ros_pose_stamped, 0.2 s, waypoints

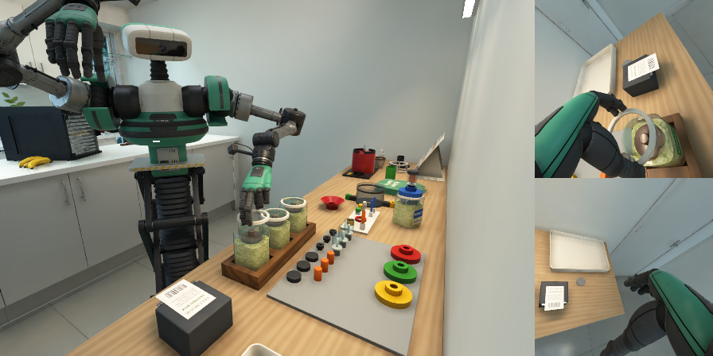R 499 -95 547, 0 0 -100, 100 0 0, 96, tips 15 -12 123, 21 106 124, 4 106 125, -13 107 122, -28 104 102. L 456 231 186, 2 1 -100, -84 54 -1, 85, tips 15 4 124, 24 -96 125, 6 -96 125, -10 -42 56, -22 -42 51. Base. Camera 1147 64 491, -92 28 -27, 29 96 -1
right_pose: {position: {x: 0.4995, y: -0.0954, z: 0.5465}, orientation: {x: -0.707, y: -0.707, z: 0.000, w: 0.001}}
right_gripper: {position: 0.0960}
right_thumb: {thumb_x: 0.0150, thumb_y: -0.0120, thumb_z: 0.1231}
right_index: {index_x: 0.0211, index_y: 0.1056, index_z: 0.1242}
right_middle: {middle_x: 0.0040, middle_y: 0.1063, middle_z: 0.1253}
right_ring: {ring_x: -0.0125, ring_y: 0.1067, ring_z: 0.1216}
right_little: {little_x: -0.0281, little_y: 0.1044, little_z: 0.1022}
left_pose: {position: {x: 0.4558, y: 0.2314, z: 0.1861}, orientation: {x: -0.482, y: 0.876, z: -0.001, w: 0.013}}
left_gripper: {position: 0.0848}
left_thumb: {thumb_x: 0.0147, thumb_y: 0.0036, thumb_z: 0.1242}
left_index: {index_x: 0.0243, index_y: -0.0960, index_z: 0.1254}
left_middle: {middle_x: 0.0064, middle_y: -0.0964, middle_z: 0.1250}
left_ring: {ring_x: -0.0100, ring_y: -0.0423, ring_z: 0.0561}
left_little: {little_x: -0.0219, little_y: -0.0418, little_z: 0.0511}
base: {forward: 0.0000, left: 0.0000, turn_left: 0.000}

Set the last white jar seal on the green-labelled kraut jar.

right_pose: {position: {x: 0.4996, y: -0.0952, z: 0.5465}, orientation: {x: -0.707, y: -0.707, z: 0.000, w: 0.001}}
left_pose: {position: {x: 0.4546, y: 0.2280, z: 0.1864}, orientation: {x: -0.477, y: 0.879, z: -0.002, w: 0.011}}
left_gripper: {position: 0.0703}
left_thumb: {thumb_x: 0.0155, thumb_y: -0.0127, thumb_z: 0.1259}
left_index: {index_x: 0.0236, index_y: -0.0880, index_z: 0.1264}
left_middle: {middle_x: 0.0064, middle_y: -0.0892, middle_z: 0.1249}
left_ring: {ring_x: -0.0104, ring_y: -0.0418, ring_z: 0.0567}
left_little: {little_x: -0.0215, little_y: -0.0418, little_z: 0.0509}
